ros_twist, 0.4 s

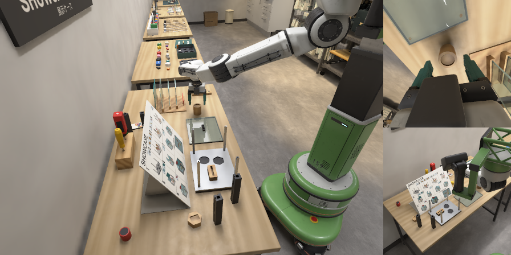R 522 -550 81, 0 0 -100, 86 -50 0, 78. Base. Camera 1045 494 768, -33 -73 -60, -90 44 -4

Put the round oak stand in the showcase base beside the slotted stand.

twist: {linear: {x: 0.001, y: 0.002, z: -0.064}, angular: {x: 0.01, y: 0.00, z: 0.01}}
gripper: {position: 0.078}
cmd_vel: {linear: {x: 0.000, y: 0.000}, angular: {z: 0.000}}
